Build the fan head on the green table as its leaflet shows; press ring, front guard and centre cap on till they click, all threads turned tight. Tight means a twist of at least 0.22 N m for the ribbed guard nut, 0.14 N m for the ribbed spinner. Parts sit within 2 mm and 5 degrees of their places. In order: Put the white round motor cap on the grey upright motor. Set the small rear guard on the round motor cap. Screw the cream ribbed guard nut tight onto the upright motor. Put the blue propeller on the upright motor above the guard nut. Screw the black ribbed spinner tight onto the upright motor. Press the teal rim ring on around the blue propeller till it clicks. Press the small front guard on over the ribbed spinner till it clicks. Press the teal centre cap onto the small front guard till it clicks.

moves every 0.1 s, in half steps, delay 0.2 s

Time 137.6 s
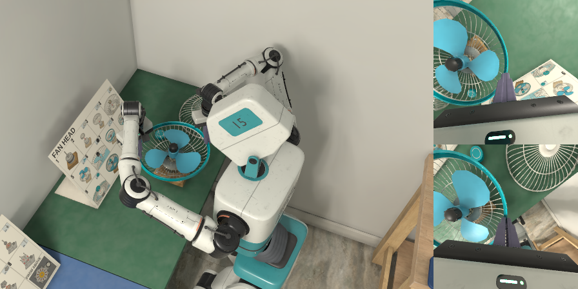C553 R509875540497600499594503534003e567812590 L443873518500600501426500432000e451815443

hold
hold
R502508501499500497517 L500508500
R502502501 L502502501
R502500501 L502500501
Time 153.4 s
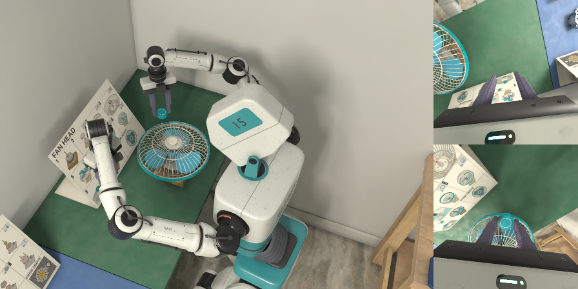C553 R464859560505599488594500535047e534810574 L422855481500600500444500417054e447810414

R536484400e509480492
R534488408e503482491
R525502434e501494496
R513518462e501504503
R505518485e499504502
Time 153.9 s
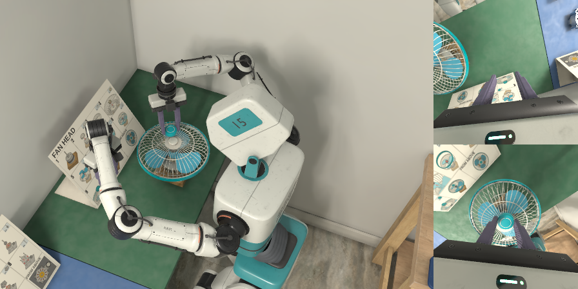C553 R473854536505599488594500535047e537803573 L422855481500600500444500417054e447810414

R501506496
hold
hold
hold
R498504499
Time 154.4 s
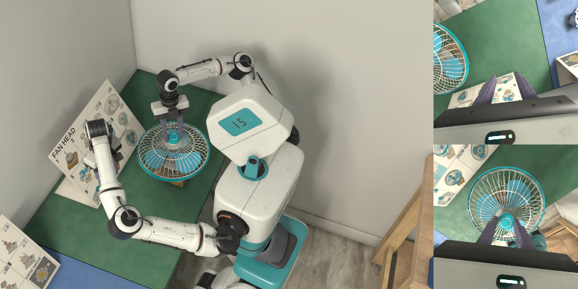C553 R476856529505599487594500535047e537804573 L422855481500600500444500417054e447810414

hold
R498508499
R498510499
R500510500
R500508500
R500508500
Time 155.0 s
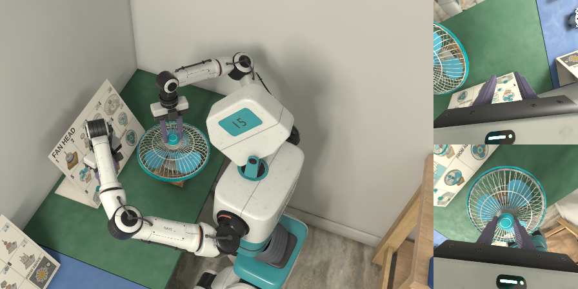C553 R476858528505599487594500535047e537804573 L422855481500600500444500417054e447810414

R500510500
R500512500
R500510500
R500508500
R500512500
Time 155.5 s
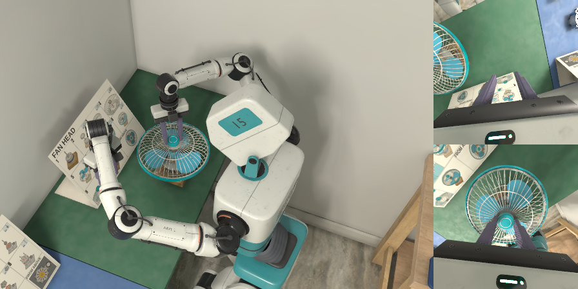C553 R476861528505599487594500535047e537806574 L422855481500600500444500417054e447810414

R500516500
R500518500
R500518500
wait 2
R500508500
R500500500
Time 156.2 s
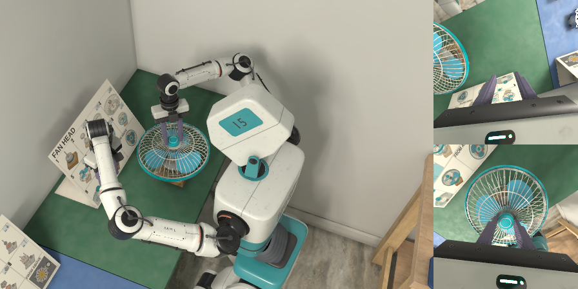C553 R476861529505599487594500535047e537806575 L422855481499600500444500417054e447810414

R500496500
R498494499
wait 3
R500496500500500500516
R500498500
R500500500
hold
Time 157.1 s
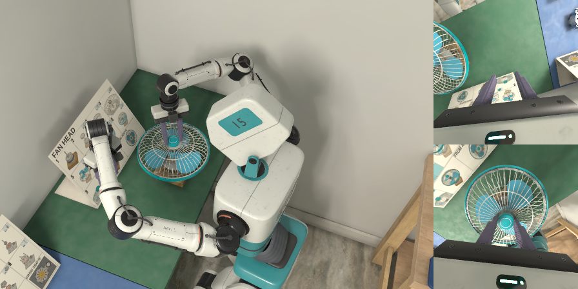C553 R476861529505599487594500535047e537806575 L422854481500600500444500417054e447810414

hold
hold
hold
R504478512
R510460531502500501500e522482503
R525468562504500501500e542488521
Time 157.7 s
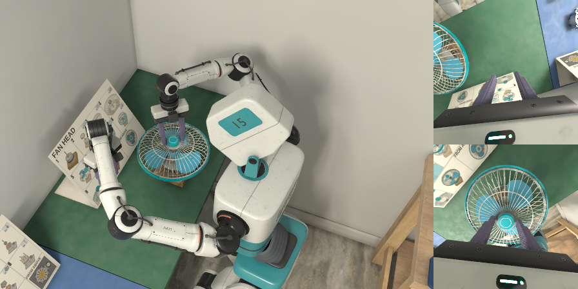C553 R476860529505599487594500535063e537806575 L422855481500600500444500417054e447810414

R535486588506500502500e555504536
R539496602506500502500e560512540
R539500602506500502500e559514537
R539500602506500502500e559516533
R541500603508500501500e556516528
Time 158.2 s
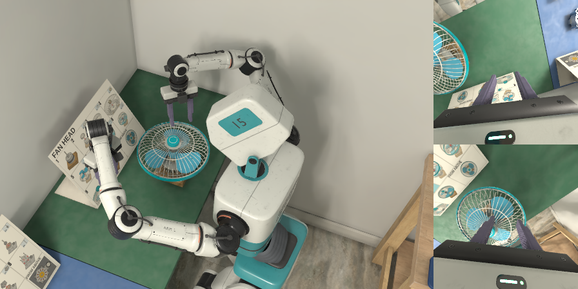C553 R484855550503600491594501535063e548805581 L422855481500600500444500417054e447810414

R539500602508500501500e551518524
R537500602508500503500e550516519
R540502600506500502500e547516516
R537500595506500502500e540516514
R528500577506500500500e526512509
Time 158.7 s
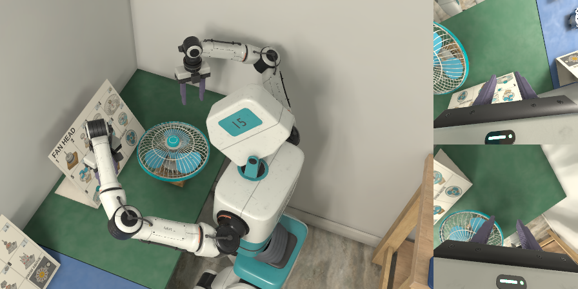C553 R494855576501600496594501535063e564810589 L422855481500600500444500417054e447810414

R520500553506500500500e520506505
R510500527
hold
hold
R500500500
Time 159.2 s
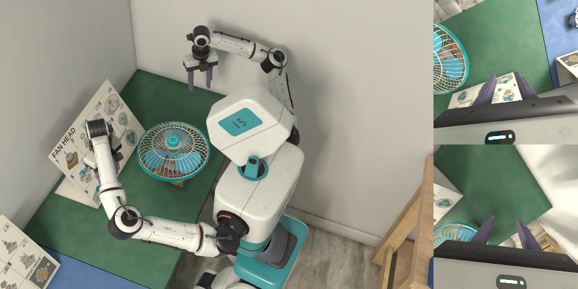C553 R501855594500600500594500535063e571813591 L422855481500600500444500417054e447810414

hold
hold
hold
hold
hold
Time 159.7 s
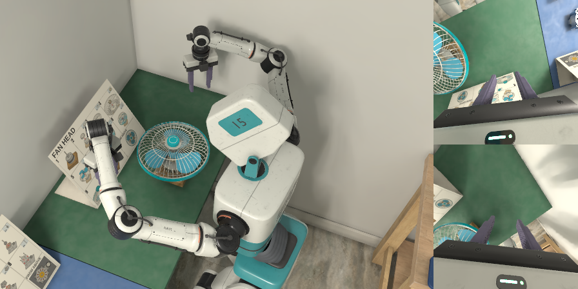C553 R501855594500600500594500535063e571813591 L422855481500600500444500417054e447810414

hold
hold
hold
hold
hold
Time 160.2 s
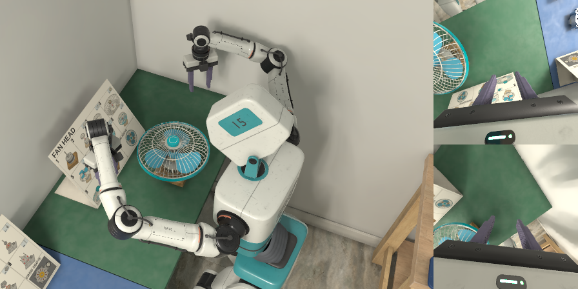C553 R501855594500600500594500535063e571813591 L422855481500600500444500417054e447810414

done
